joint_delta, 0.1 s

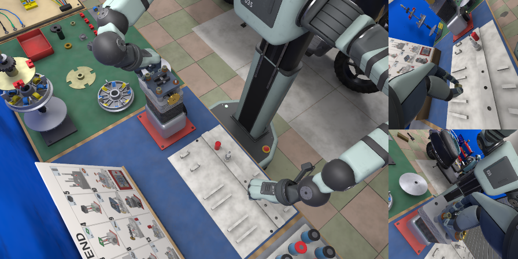R joints 110 -11 26 40 -31 -112 -132, 503 -28 263, 0 0 -100, -98 -19 0, 10, tips 12 23 105, 13 56 105, 6 36 61, -8 33 55. L joints 130 80 24 97 32 -25 -122, 423 397 93, 1 0 -100, -58 81 0, 3, tips 13 -28 104, 13 -49 105, 6 -38 53, -9 -36 47. Torso joints 825. Base. Camera 723 452 880, -31 -37 -88, -80 59 4

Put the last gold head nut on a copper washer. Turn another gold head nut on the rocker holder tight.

R499499499499501502502501t500500500i499499500m500500501r500500500 L544549513558538594577497t501489496i502511496m500501500r500500500
